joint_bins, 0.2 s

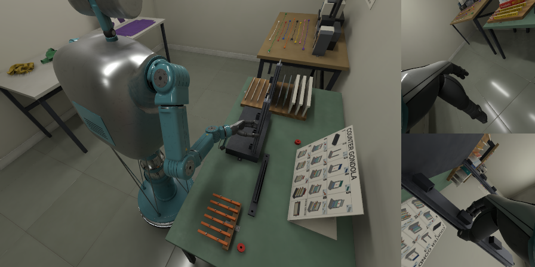R joints -28 18 0 110 -88 -51 20, 317 -487 930, 18 -98 2, 98 18 3, 33, tips 15 23 124, 24 71 125, 7 71 125. L joints -7 30 -5 142 16 -90 26, 350 259 959, 0 0 -100, -100 0 0, 96, tips 15 12 123, 23 -106 124, 6 -106 125. Torso joints 389. Base. Camera -326 -624 1600, 54 41 -74, 56 -83 -5

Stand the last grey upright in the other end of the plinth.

129 128 127 124 125 127 132 49 128 128 128 128 128 128 128 128 128 128 128 128 128 128 128 128 255 128 128 128 128 128 128 128 128 128 128 128 128 128
